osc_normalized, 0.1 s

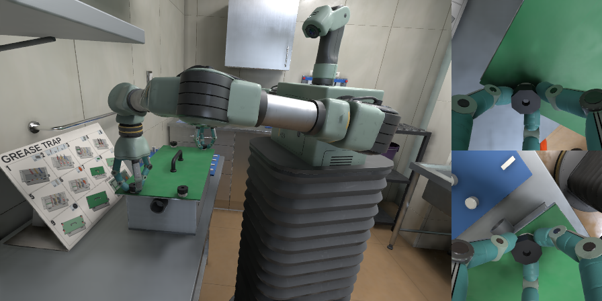R 318 -375 172, 0 0 -100, -8 100 0, 24, tips 0 -20 145, 20 5 145, -14 14 145. L 569 -8 172, 0 0 -100, -68 -73 0, 24, tips 0 20 145, 13 -16 146, -20 -4 146. Base. Camera 469 618 492, -24 -92 -32, -97 23 7

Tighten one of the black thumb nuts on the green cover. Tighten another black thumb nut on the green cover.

[0.000, -0.003, -0.001, 0.000, 0.002, -0.085, 0.87, 0.000, 0.000, 0.000, -0.005, 0.008, 0.000, -0.003, -0.007, -0.004, 0.000, 0.000, 0.000, -0.001, 0.000, -0.079, 0.88, 0.000, 0.000, 0.000, 0.004, 0.011, -0.004, 0.000, 0.000, 0.000, 0.000, 0.000, 0.000]
